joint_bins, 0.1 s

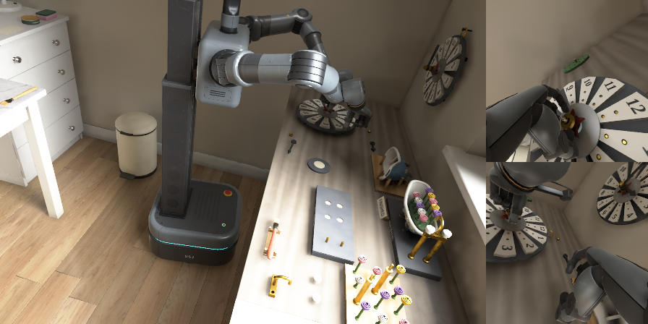R joints 106 67 -113 116 71 -31 50, 595 -83 877, 1 0 -100, 82 57 0, 21, tips 17 20 108, 26 72 109, 6 44 75, -13 40 67. L joints 94 51 -100 106 87 -101 165, 548 179 824, 0 0 -100, 5 -100 0, 19, tips 17 -22 108, 26 -71 109, 6 -44 75, -13 -40 66. Torso joints 531. Base. Camera 118 -1282 1530, 5 80 -60, 99 5 15

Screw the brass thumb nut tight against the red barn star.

128 128 128 128 128 128 128 57 128 128 128 128 128 128 128 128 128 128 128 128 128 128 128 128 128 128 128 31 128 127 128 128 129 128 128 128 128 128 128 128 128 128 128 128
